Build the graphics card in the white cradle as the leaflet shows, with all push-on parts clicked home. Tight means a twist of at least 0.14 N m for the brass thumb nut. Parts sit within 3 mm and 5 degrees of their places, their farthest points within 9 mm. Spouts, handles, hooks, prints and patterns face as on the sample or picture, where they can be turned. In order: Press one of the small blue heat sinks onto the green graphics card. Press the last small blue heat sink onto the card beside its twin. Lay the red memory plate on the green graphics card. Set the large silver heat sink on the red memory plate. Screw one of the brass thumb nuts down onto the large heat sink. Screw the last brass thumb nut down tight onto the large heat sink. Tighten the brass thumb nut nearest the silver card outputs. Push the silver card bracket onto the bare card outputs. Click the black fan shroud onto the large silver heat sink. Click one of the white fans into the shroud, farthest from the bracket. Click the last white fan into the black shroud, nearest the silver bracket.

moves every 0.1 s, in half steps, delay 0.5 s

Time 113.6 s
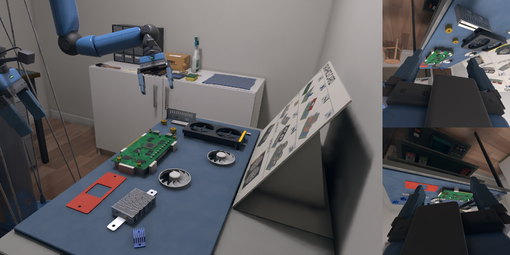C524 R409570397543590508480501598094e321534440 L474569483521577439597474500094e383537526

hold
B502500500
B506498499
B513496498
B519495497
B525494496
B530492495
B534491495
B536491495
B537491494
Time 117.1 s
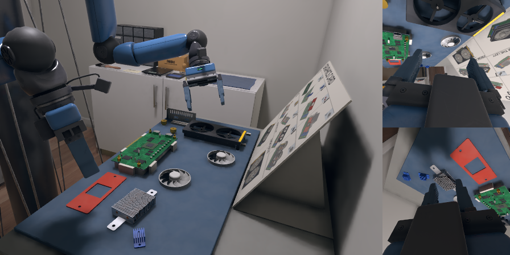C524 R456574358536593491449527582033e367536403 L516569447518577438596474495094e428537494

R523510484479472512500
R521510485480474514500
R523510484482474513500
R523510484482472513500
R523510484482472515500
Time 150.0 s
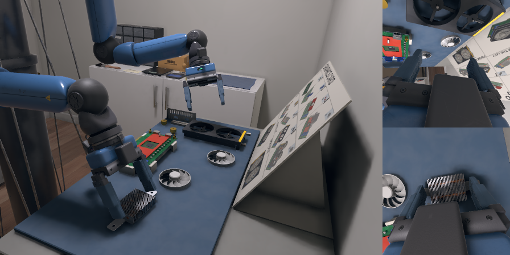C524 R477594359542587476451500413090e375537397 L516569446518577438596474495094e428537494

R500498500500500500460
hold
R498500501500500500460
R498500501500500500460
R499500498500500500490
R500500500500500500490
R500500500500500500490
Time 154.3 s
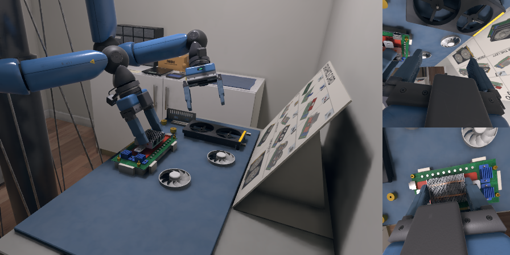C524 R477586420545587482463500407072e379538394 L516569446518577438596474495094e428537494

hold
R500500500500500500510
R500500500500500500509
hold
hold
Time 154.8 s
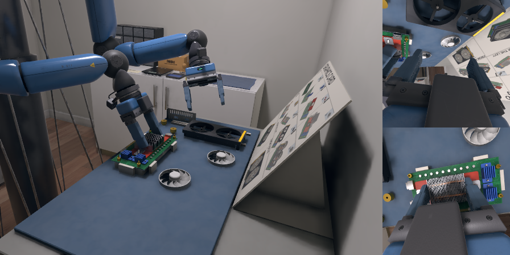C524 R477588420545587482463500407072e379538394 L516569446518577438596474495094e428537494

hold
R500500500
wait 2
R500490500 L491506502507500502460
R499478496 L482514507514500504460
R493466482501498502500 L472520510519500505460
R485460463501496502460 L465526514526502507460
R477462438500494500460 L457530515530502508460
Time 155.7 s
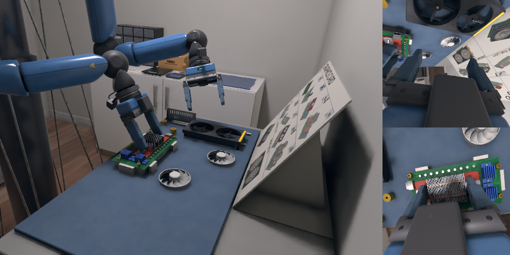C524 R477588420545587482463500407081e379538394 L516569446518577438596474495094e428537494

R471470418500490500460 L452534517533500509500
R467478408498490501500 L453534518535500510500
R466482403498490501466 L453532518535500510500
R469486406500490500500 L454532520535502510500
R470488413500492500500 L457530520533502509500
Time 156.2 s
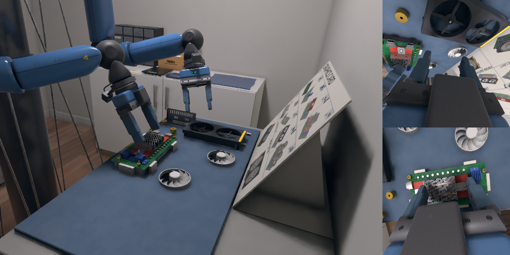C524 R475580414545588483465500406081e376538393 L509574449513587453597480490053e425538494

R474490428498494501500 L462524516528500508500
R481492443498494501500 L469520513522500508500
R489494462 L479514509517500504500
R492496478 L487508506510500502500
R497500490 L493504504504500502500
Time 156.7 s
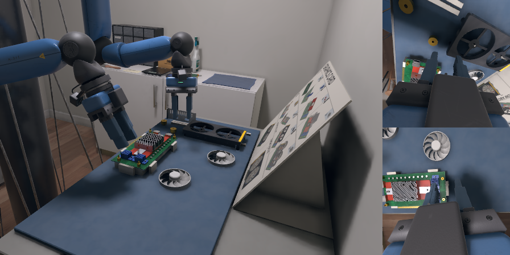C524 R465575388546588489474501403034e360535394 L496583454505598483599493485035e421538495

hold
R500500500
R500498500500498500500
hold
R500500500
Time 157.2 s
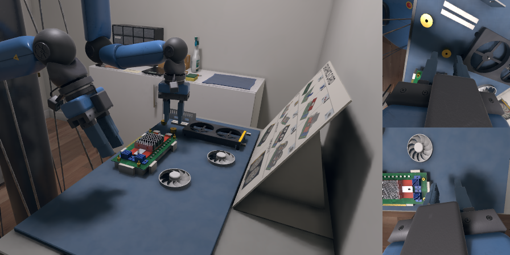C524 R461573377546588490478501403034e357534400 L490588457501600500599499485035e420538496

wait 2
L500510500
L502520499
L500528500
L502530499
L500524500
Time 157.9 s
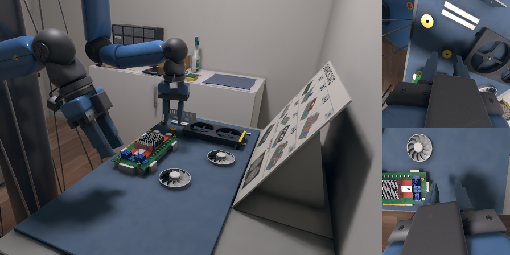C524 R461573377546588490478500402034e358534400 L490588457500600500599500484035e420538496

L500514500
hold
hold
L500498500500500500465
hold
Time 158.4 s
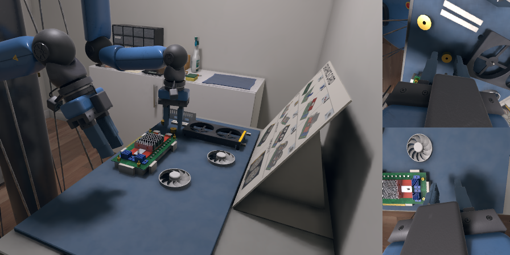C524 R461573377546588490478500402034e358534400 L490593457500600500599500484035e420538496

hold
hold
hold
L500500500
hold
hold
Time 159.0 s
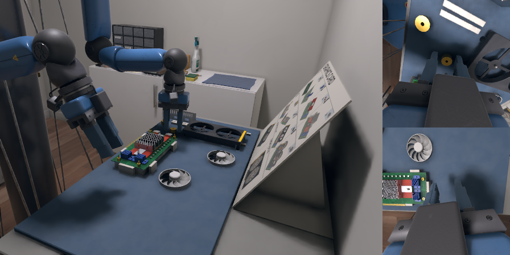C524 R461573377546588490478500402034e358534400 L490595457500600500599500484032e420538496

L500490500
L499480498
L495466488500498500500
L488456473501494502500
L480454451501490502500
L472460432500486500500
L470470429500484500500
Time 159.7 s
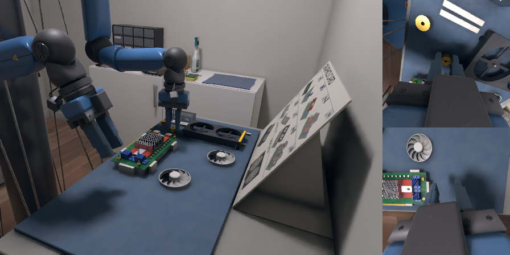C524 R461573377546588490478500402034e358534400 L490594457500600500599500484020e420538496

L472482435498484501500
L479496450498488501500
L485504466500492500500
L493508482
L498508494
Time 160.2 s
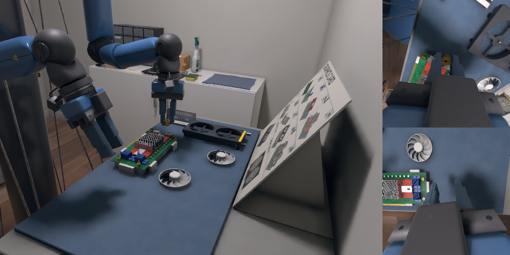C524 R461573377546588490478500402034e358534400 L485583445501600500600500493020e423538494

hold
L500502500
hold
hold
hold
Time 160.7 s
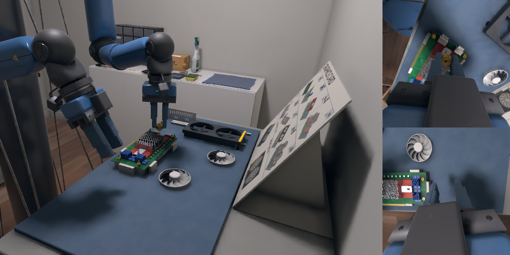C524 R461573377546588490478500402034e358534400 L481583435500600501600500501020e426538491

hold
L501504502
L501510502
L500512503
L498512501
L500510500
L500508500
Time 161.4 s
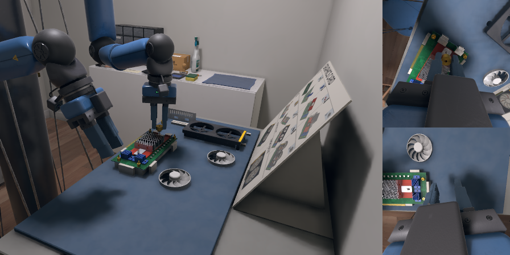C524 R461573377546588490478500402034e358534400 L481584435500600500600500501020e425538491

hold
hold
L498500501500540500500
L499502498500582500500
L499502498500596500500
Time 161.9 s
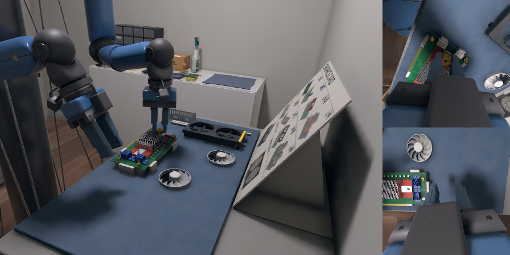C524 R461573377546588490478500402034e358534400 L481587435500600500600500501020e425538491

L497502500500598500500
L497502500500598500500
L497502500500598500500
L497502500500598500500
L497502500500598500500
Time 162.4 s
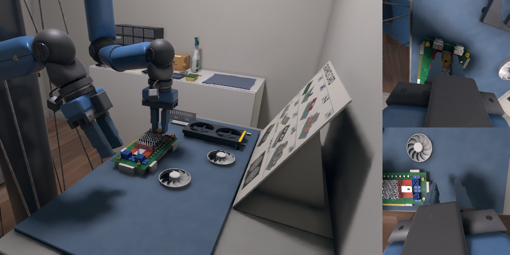C524 R461573377546588490478500402034e358534400 L481587435500600500593500463020e425538491

L497502500500598500500
L497502500500598500500
L497502500500598500500
L497502503500598500500
L497502503500598500500
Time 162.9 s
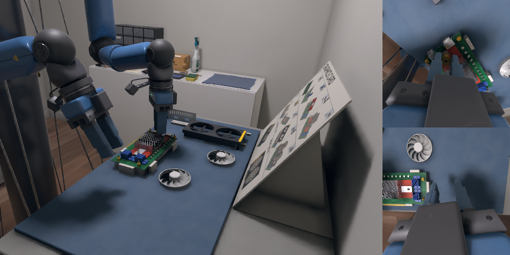C524 R461573377546588490478500402034e358534400 L481587435500600500526500403020e425538491

L497502503500598500500
L497502503500598500500
L495502504501602502500
L497502503501604502500
L497502503500600500500
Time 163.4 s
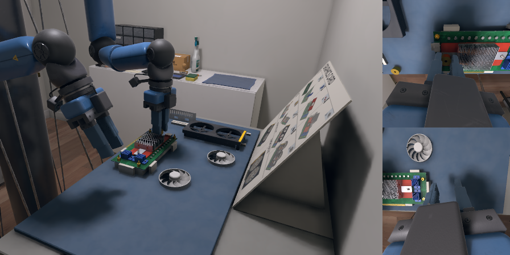C524 R461573377546588490478500402034e358534400 L481587435500600500438500422020e425538491

L497502503500598500500
L498502501500590500510
L498502501500556500508
L498502501500520500500
hold
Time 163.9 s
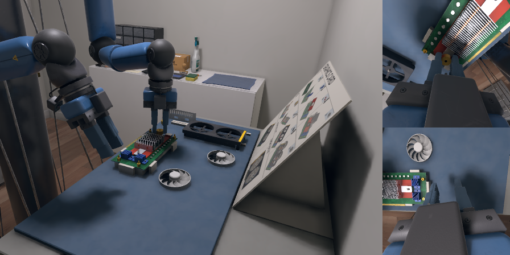C524 R461573377546588490478500402034e358534400 L481587434500600500400500503020e425538491

hold
hold
L500498500
hold
hold
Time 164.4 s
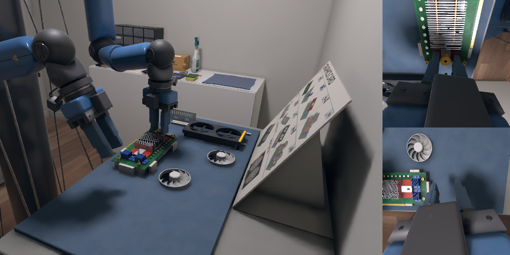C524 R461573377546588490478500402034e358534400 L481587435500600500415500553028e425538491

hold
L500496500500486500500
L500492500500466500500
L500492500500434500500
L500496500500406500500
L500498500500396500500
L500498500500394500500
L500500500501394502500
L500500500501394502500
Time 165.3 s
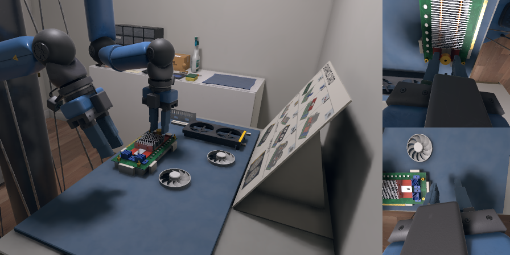C524 R461573377546588490478500402034e358534400 L481586435500600500409500542028e425538491

L500500500500394500500
L500498500500392500500
L500500500500392500500
L500500500500394500500
L500500500500394500500
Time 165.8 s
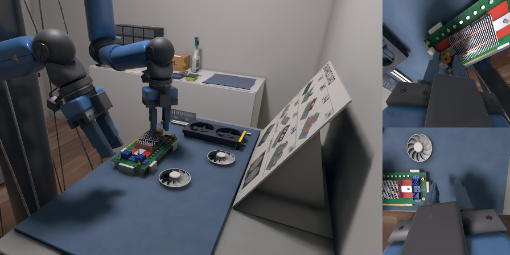C524 R461573377546588490478500402034e358534400 L481586435500600500413500450028e425538491

L500498500500394500500
L500500500500394500500
L500500500500392500500
L500502500500392500500
L500502500500398500500
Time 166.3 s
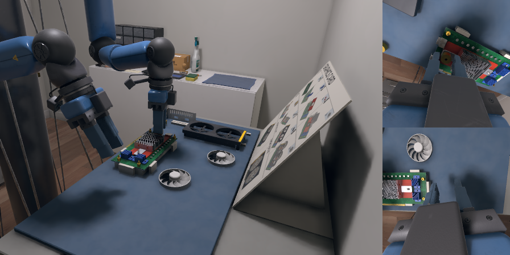C524 R461573377546588490478500402034e358534400 L481586435500600500498500400028e425538491

L500504500500422500500
L500504500500452500500
L498504501500476500500
hold
hold
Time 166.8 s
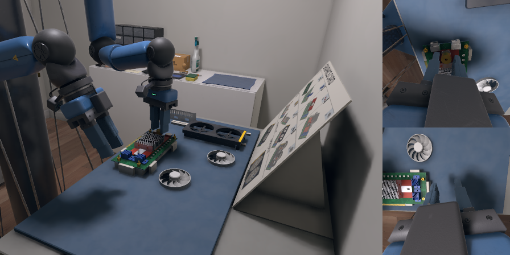C524 R461573377546588490478500402034e358534400 L481586435500600500584500446028e425538491

L500498500500500500482
hold
hold
hold
hold
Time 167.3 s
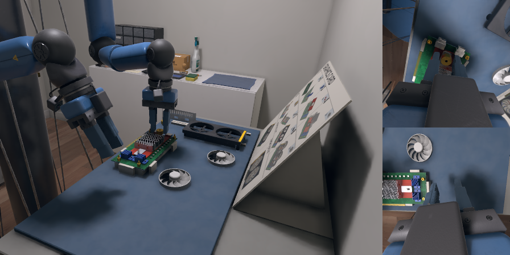C524 R461573377546588490478500402034e358534400 L481587435500600500599500485028e425538491

hold
L499500498500508500500
L499500498500546500500
L499502498500584500500
L497502500500602500500
L497502500500604500500
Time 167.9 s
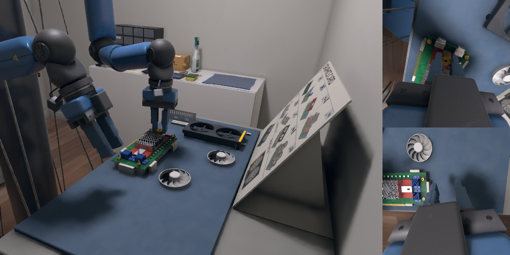C524 R461573377546588490478500402034e358534400 L481587435500600500599500485020e425538491

L497502500500604500500
L497502500500606500500
L497502500500606500500
L497502500500606500500
L497502500500604500500
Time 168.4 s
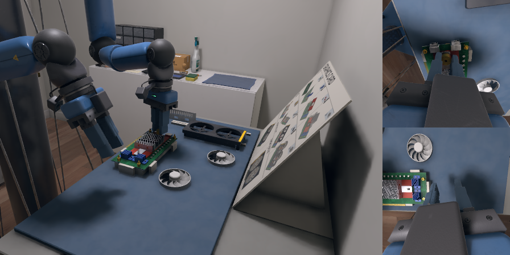C524 R461573377546588490478500402034e358534400 L481587435500600500571500430020e425538491

L497502500498604501500
L497502500498606501500
L498502501500606500500
L498502501498604501500
L498502501498604501500
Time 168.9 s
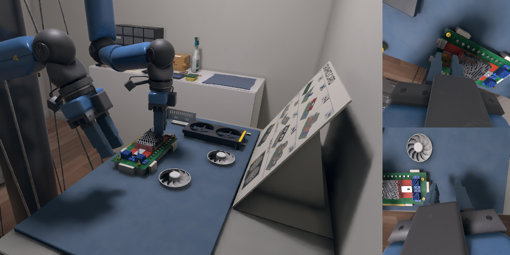C524 R461573377546588490478500402034e358534400 L481587435500600500479500402020e425538491

L498502501500606500500
L498502501500606500500
L498502501500604500500
L498502501500596500510
L498502501500560500509
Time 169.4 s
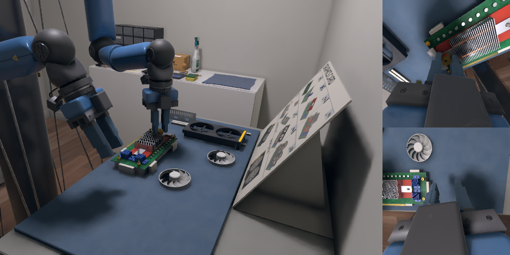C524 R461573377546588490478500402034e358534400 L481587435500600500407500464020e425538491

L498502501501522502500
hold
hold
hold
L500494500499484498500
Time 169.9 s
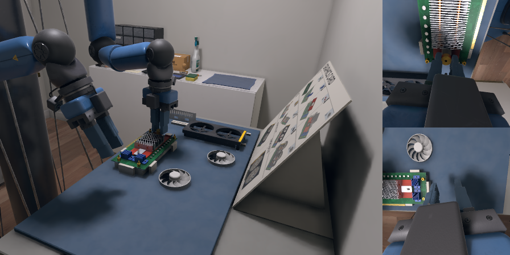C524 R461573377546588490478500402034e358534400 L481587435501600500416501554020e425538491

L500492500500464500500
L500494500500438500500
L500496500500416500500
L500496500500406500500
L500498500500402500500
L500500500500402500500
